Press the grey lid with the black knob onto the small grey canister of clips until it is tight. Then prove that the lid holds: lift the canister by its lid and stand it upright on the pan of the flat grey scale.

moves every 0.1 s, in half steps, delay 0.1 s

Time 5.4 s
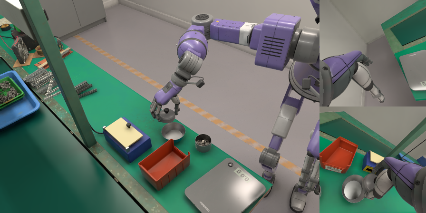C542 R489682435495600497409494459058t516510625i521582625m504584625r487577622e531637522 L575645346500600500553500585096t515512623i521394624m504394625r487393622e658621348

R593502446499482504500
R591502446499482504500
R593500446497482504500
R584500450497482504500
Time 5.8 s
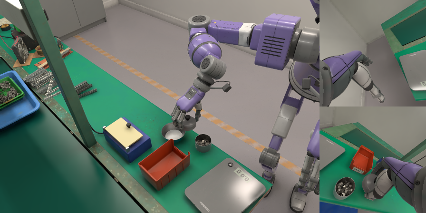C542 R509682424492600495415491448058t515509624i521581625m504584625r487577622e527636516 L575645346500600500553500585096t515512623i521394624m504394625r487393622e658621348

R566500461497484504500
R545500473498486502500
R521500488
R507500495500496500500
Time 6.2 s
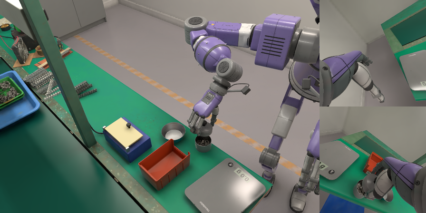C542 R521682416490599493421488439058t515509624i521581625m504584625r487577622e522633508 L575645346500600500553500585096t515512623i521394624m504394625r487393622e658621348

hold
hold
R498518498
R497534493502500502500
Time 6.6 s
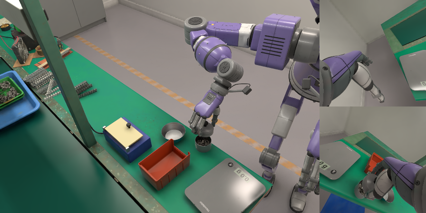C542 R521682416490599493422488439058t515509624i521581625m504584625r487577622e522633507 L575645346500600500553500585096t515512623i521394624m504394625r487393622e658621348

R499542494
R500540498
R498530500
R498520500
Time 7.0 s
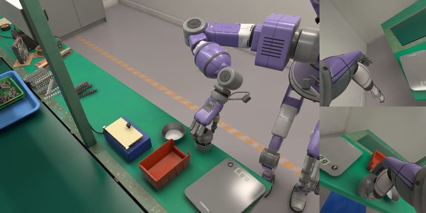C542 R521690415489599493422488438058t515509624i521581625m504584625r487577622e521634505 L575645346500600500553500585096t515512623i521394624m504394625r487393622e658621348

R495512497500500498500
R493504494503500495500
R493502492508500491500
R493504492511500488500
